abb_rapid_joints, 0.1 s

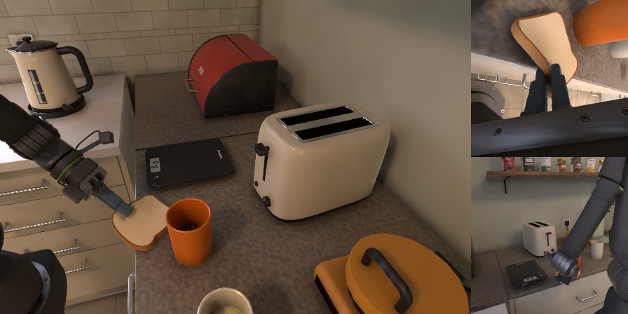R joints -62 10 141 -63 60 72, 261 87 35, 63 -45 -64, 34 -58 74, 8. Camera 368 -362 471, 23 77 -59, 96 -28 1
MoveAbsJ [-61.7,9.5,140.9,-62.6,59.6,71.6], vmax, fine, tool0;
g_MoveTo 7.8;

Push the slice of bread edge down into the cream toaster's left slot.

MoveAbsJ [-57.6,3.1,138.6,-58.0,59.5,61.3], vmax, fine, tool0;
g_MoveTo 8.6;
